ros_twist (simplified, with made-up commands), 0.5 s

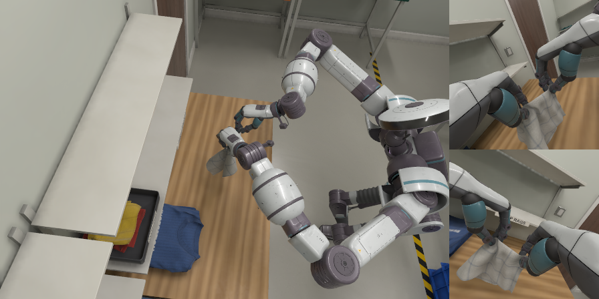R 771 -51 1068, 32 9 -94, 92 -26 29, 0, tips 22 54 150, 30 72 154, 6 67 152. L 819 42 1067, 7 -32 -95, -69 67 -28, 0, tips 22 -52 151, 31 -71 154, 6 -72 153. Base. Camera 828 881 2194, 1 -59 -81, -99 -10 7

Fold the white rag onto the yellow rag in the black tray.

right_twist: {linear: {x: 0.003, y: -0.001, z: 0.092}, angular: {x: -0.02, y: -0.10, z: 0.35}}
right_gripper: {position: 0.000}
right_thumb: {thumb_x: 0.000, thumb_y: 0.000, thumb_z: 0.000}
right_index: {index_x: 0.000, index_y: 0.000, index_z: 0.000}
right_middle: {middle_x: 0.000, middle_y: 0.000, middle_z: 0.000}
left_twist: {linear: {x: -0.020, y: 0.013, z: 0.093}, angular: {x: -0.05, y: -0.08, z: 0.28}}
left_gripper: {position: 0.000}
left_thumb: {thumb_x: 0.000, thumb_y: 0.000, thumb_z: 0.000}
left_index: {index_x: 0.000, index_y: 0.000, index_z: 0.000}
left_middle: {middle_x: 0.000, middle_y: 0.000, middle_z: 0.000}
cmd_vel: {linear: {x: 0.000, y: 0.000}, angular: {z: 0.000}}
